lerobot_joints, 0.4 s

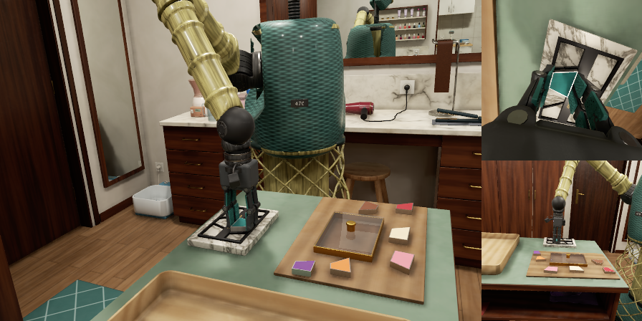R joints 130 19 20 109 -51 -36 66, 687 -184 48, 0 0 -100, -37 -93 0, 38. Torso joints 604. Base. Camera 1571 -105 464, -95 -8 -29, -6 100 -7
{"j1.pos": 129.7, "j2.pos": 18.7, "j3.pos": 20.3, "j4.pos": 109.1, "j5.pos": -50.8, "j6.pos": -36.3, "j7.pos": 66.2, "grip.pos": 34, "t1.pos": 604.1, "forward.pos": 0.0, "left.pos": 0.0, "turn_left.pos": 0.0}

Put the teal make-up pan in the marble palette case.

{"j1.pos": 129.4, "j2.pos": 18.4, "j3.pos": 20.1, "j4.pos": 109.1, "j5.pos": -51.0, "j6.pos": -35.7, "j7.pos": 66.4, "grip.pos": 20, "t1.pos": 604.5, "forward.pos": -0.1, "left.pos": 0.0, "turn_left.pos": 0.0}
